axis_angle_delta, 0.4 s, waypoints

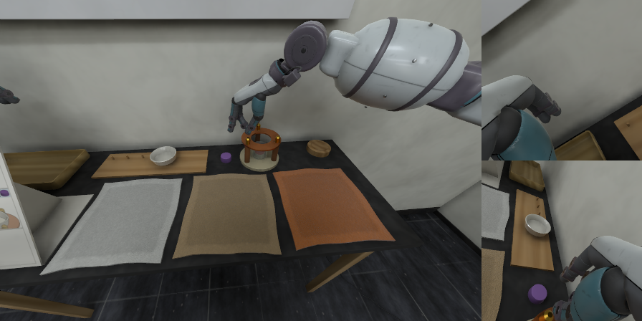R 704 -70 145, 1 0 -100, 49 87 0, 11, tips 24 59 151, 30 118 157, 6 62 153. L 659 557 259, 0 0 -100, -100 0 0, 119, tips 21 13 152, 30 -130 154, 6 -130 154. Base. Head -5 42. Camera 261 -7 414, 74 -6 -67, -9 -100 0

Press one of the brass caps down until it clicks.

right position: 0.0 0.0 -0.2; gripper: 1.8; thumb: -0.2 -0.3 0.1; index: 0.0 0.6 -0.2; middle: 0.0 0.2 0.1
